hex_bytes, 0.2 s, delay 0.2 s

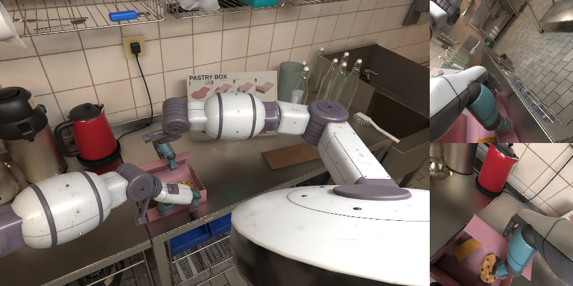R -150 682 686, 12 98 -16, -53 21 82, 28, tips 24 24 133, 24 92 136, 9 54 93. L -101 756 545, -8 96 25, -95 0 -32, 75, tips 20 -10 153, 30 -105 155, 5 -105 155. Base. Camera 1700, 2 64 76, 100 -3 0

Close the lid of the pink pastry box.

7F97FD802800800800C158008008008037EE7F4800800800800800800800800800601800800800800800800800800800800800800
